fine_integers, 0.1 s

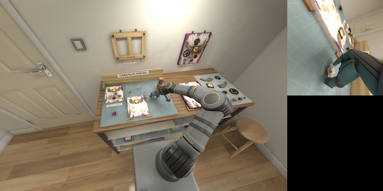R 548 -42 850, 40 -9 -91, 22 98 0, 26, tips 13 13 104, 13 65 105, 5 37 61. Base. Camera 17 145 1493, 65 -11 -75, -17 -99 0
54847,-4167,85002,2952,27000,-646,2571,1280,1254,10439,1301,6516,10523,484,3653,6137,0,0,0

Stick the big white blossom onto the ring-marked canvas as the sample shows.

54838,-4160,85972,2953,27000,-646,2375,1279,1366,10445,1301,6316,10523,483,3651,6120,-15,-9,0
